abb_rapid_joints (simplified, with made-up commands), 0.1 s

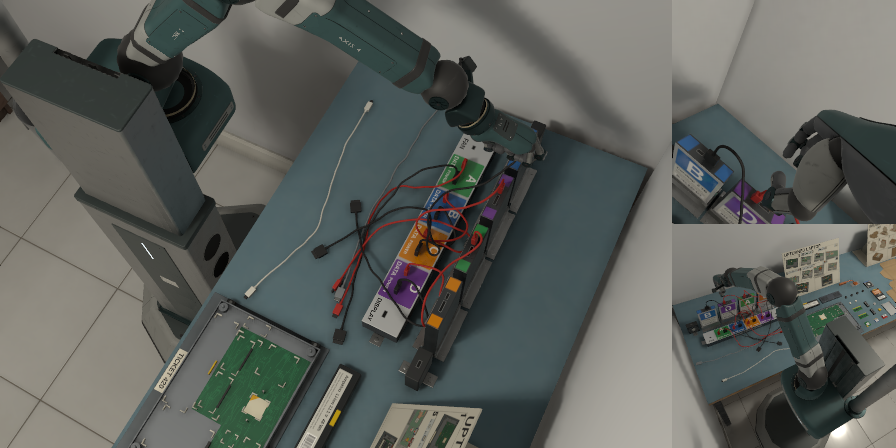R joints 79 34 93 14 10, 203 -639 250, 11 -4 -99, 5 -100 5, 12, tips 18 28 106, 18 66 108, 6 43 74. Torso joints 683. Base. Camera -532 -762 1431, 37 26 -89, 45 -89 -7
MoveAbsJ [79.2,33.5,92.6,13.8,10.0], v10, fine, tool0;
g_MoveTo 11.9;
Set_thumb [17.5,27.6,106.4];
Set_index [17.7,65.6,107.7];
Set_middle [6.4,43.5,74.5];
Set_torso [682.9];
Set_base [0.0,0.0,0.0];

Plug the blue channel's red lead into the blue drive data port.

MoveAbsJ [79.4,35.9,91.9,14.2,14.8], v100, fine, tool0;
g_MoveTo 12.0;
Set_thumb [17.6,27.4,106.4];
Set_index [17.7,65.6,107.6];
Set_middle [6.4,43.5,74.6];
Set_base [0.1,0.0,0.0];
